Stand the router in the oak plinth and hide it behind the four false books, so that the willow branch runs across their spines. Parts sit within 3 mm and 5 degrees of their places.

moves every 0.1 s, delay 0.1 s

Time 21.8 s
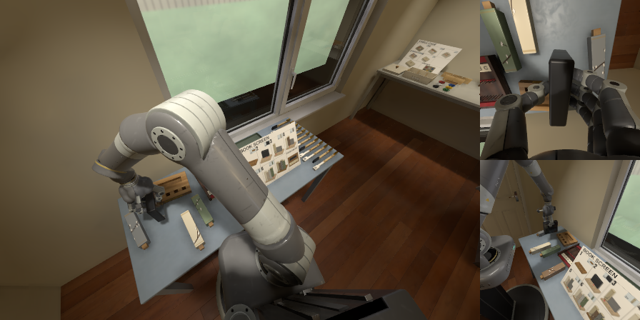C551 R399675330498600500406499467030t500472675i530525678m500525678r470525678e477551304

R493502528501531500500
R492503528501531500500
R492503528500531501500
R492504529500531501500
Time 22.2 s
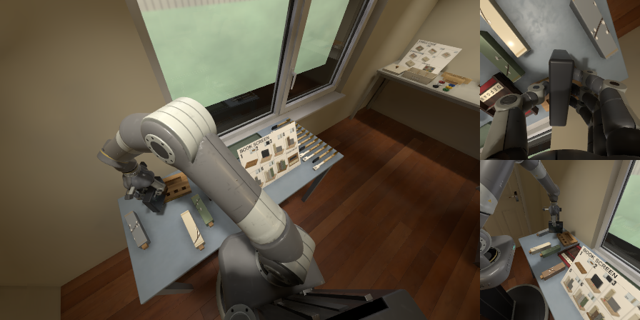C551 R396677341499600501400499509030t500472675i530525678m500525678r470525678e473554305

R492504529501531501500
R491505528501531500500
R490505529501531500500
R490506531501530500500
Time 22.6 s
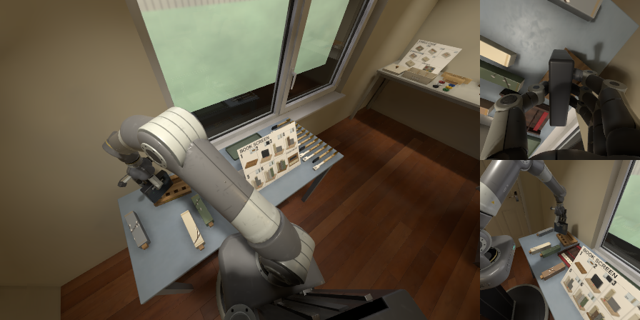C551 R391680356500600502419499559030t500472675i530525678m500525678r470525678e466564309

R490507531501529501500
R490509531501526501500
R491509530501522501500
R493507523501516500500
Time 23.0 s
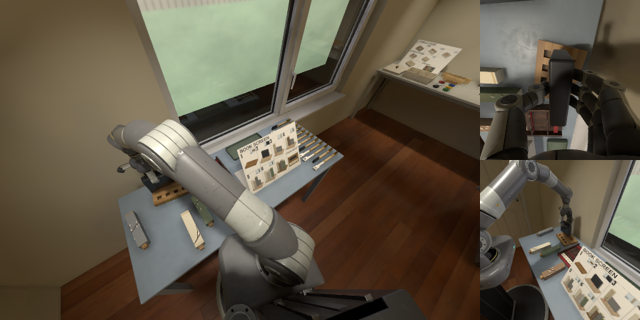C551 R387684369500600502449498586030t500472675i530525678m500525678r470525678e459575313

R495504515501510500500
R497501507
Rr500488496
hold
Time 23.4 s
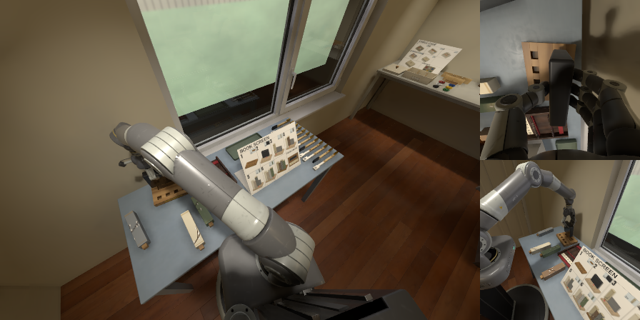C551 R385685374501600503457498590030t500472675i530525678m500525678r470525678e457579315

hold
hold
hold
R500499500500501500500
hold
